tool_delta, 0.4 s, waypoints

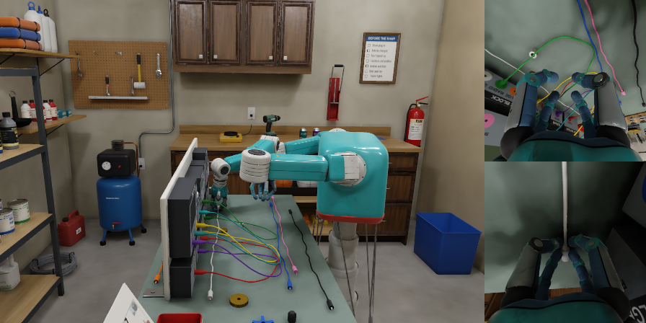R -103 611 1578, -6 98 21, -71 -19 68, 16, tips 0 -14 123, 16 0 123, 0 16 124, -16 0 123. L 86 476 1352, -12 98 -16, 98 14 16, 32, tips 0 22 123, 23 0 123, 0 -23 123, -23 0 123. Base. Camera 626, 0 24 97, 100 -2 0

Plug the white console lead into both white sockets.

R500500503500500500494t500504500i491500499m500500499r501500500 Li501500500m500500500r500500500 B500500500
